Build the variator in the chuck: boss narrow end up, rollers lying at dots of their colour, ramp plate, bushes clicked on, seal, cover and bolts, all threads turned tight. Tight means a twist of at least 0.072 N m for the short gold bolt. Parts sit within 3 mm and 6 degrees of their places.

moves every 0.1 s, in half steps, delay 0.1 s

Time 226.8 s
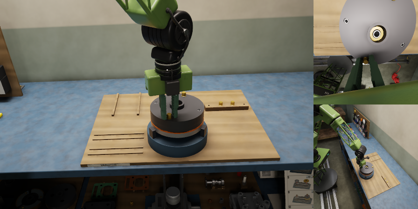C531 R503606406500600500595500531019e447461346

R500500500500418500500
R499500502500418500500
R500500500500418500500
R500500500500416500500
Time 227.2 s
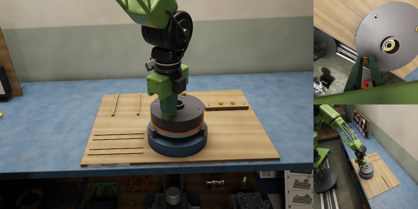C531 R503606406500600500560500580019e447461346

R500500500500424500500
R500500500500436500500
R500500500500458500500
R500500500500482500500
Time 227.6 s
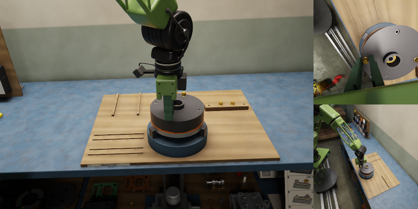C531 R503606406500600500508500600019e447461346

hold
hold
R500500500500504500489
R500500500500508500500
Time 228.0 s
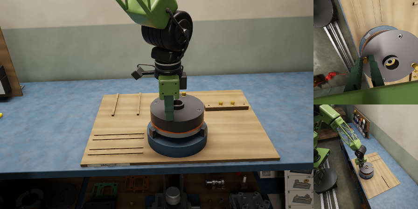C531 R503606406500600500500500600019e447461346

R500500500500524500500
R500500500500542500500
R500500500500560500500
R500500500500574500500
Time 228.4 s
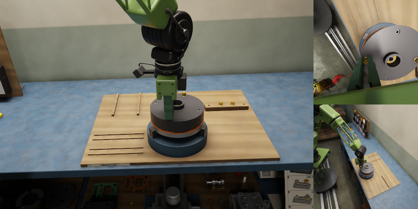C531 R503606406500600500523500597012e447461346

R500500500500582500500
R500500500500582500500
R500500500500582500500
R500500500500582500500
